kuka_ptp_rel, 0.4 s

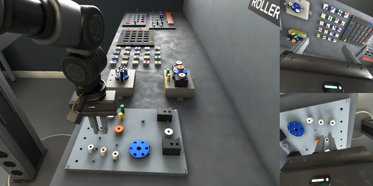R joints 105 41 -124 115 -64 1 72, 468 -305 57, 0 0 -100, -100 2 0, 14. L joints 132 15 -131 77 -74 46 143, 590 228 332, 0 0 -100, 0 100 0, 110. Torso joints 759. Base. Camera 573 -646 449, 2 79 -62, 100 -3 -2

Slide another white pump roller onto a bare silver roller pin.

R: PTP_REL {A1 3.30, A2 -10.21, A3 3.94, A4 -1.91, A5 -1.28, A6 6.28, A7 1.86}
R: GRIP(0.0)
L: PTP_REL {A1 0.19, A2 -0.26, A3 -0.11, A4 -0.28, A5 -0.17, A6 0.32, A7 -0.19}
SET_torso({t1 -2.0})
